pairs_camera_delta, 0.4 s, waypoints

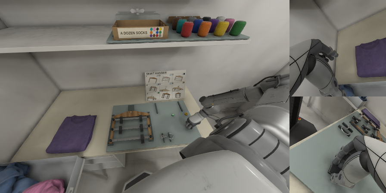R 376 252 793, -1 70 72, -96 20 -20, 20, tips 16 32 134, 25 68 135, 7 68 135, -11 44 70. L -606 186 325, 0 70 72, 48 63 -61, 104, tips 9 10 133, 25 -112 135, 6 -113 135, -11 -113 131. Base. Head -29 46. Camera 1535, 0 -70 -72

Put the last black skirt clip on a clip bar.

R: position x=-2 y=-10 z=-11 grip=-16 thumb thumb_x=+2 thumb_y=+21 thumb_z=-7 index index_x=-1 index_y=-10 index_z=-3 middle middle_x=-1 middle_y=-11 middle_z=-4 ring ring_x=+0 ring_y=+0 ring_z=-4 | L: position x=+0 y=+0 z=+0 rotation rx=+0.0 ry=+0.1 rz=-0.1 | base forward=+0 left=+0 turn_left=+0.0
